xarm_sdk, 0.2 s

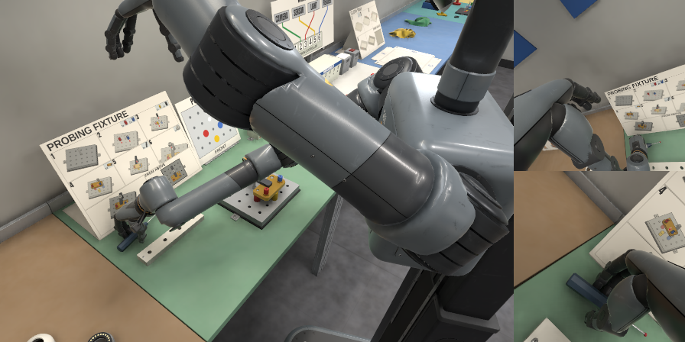R 704 -21 16, 0 1 -100, 98 -21 0, 32, tips 17 22 124, 26 71 125, 6 71 125, -13 40 67. L 600 -82 533, 0 0 -100, -100 0 0, 96, tips 17 13 122, 29 -106 123, 6 -107 125, -18 -107 121. Base. Camera 254 535 783, 14 -77 -63, -97 -22 4
right.set_servo_cartesian([704.1, -21.1, 16.2, -179.7, -0.3, 78.0])
right.set_gripper_position(282)
right.move_thumb(16.7, 22.5, 123.7)
right.move_index(25.7, 70.6, 124.5)
right.move_middle(5.6, 71.0, 124.5)
right.move_ring(-13.1, 40.3, 66.9)
left.set_servo_cartesian([600.1, -82.2, 533.1, 179.9, 0.0, -90.0])
left.set_gripper_position(850)
left.move_thumb(16.9, 12.6, 122.0)
left.move_index(29.1, -106.0, 123.5)
left.move_middle(5.6, -106.9, 124.6)
left.move_ring(-18.0, -107.0, 121.0)
base.move(0.0, 0.0, 0.0)

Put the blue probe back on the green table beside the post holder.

right.set_servo_cartesian([704.2, -21.1, 22.0, -179.7, -0.3, 78.0])
right.set_gripper_position(318)
right.move_thumb(16.7, 18.5, 123.7)
right.move_index(25.8, 70.9, 124.6)
right.move_middle(5.6, 71.5, 124.5)
right.move_ring(-13.1, 40.4, 66.3)
left.set_servo_cartesian([600.8, -82.3, 532.7, 179.9, 0.0, -90.0])
